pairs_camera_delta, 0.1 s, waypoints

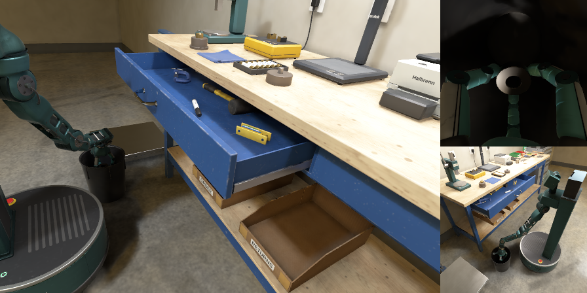R -670 115 1517, -10 86 51, 79 38 -48, 50, tips 0 -33 152, 29 17 152, -29 17 152. Camera 1138, 9 -85 -51

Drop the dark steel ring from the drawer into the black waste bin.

position x=-1 y=+20 z=+11 rotation rx=+0.2 ry=-0.2 rz=-0.7 grip=+4 thumb thumb_x=+0 thumb_y=-3 thumb_z=+0 index index_x=+2 index_y=+2 index_z=+0 middle middle_x=-2 middle_y=+1 middle_z=+0
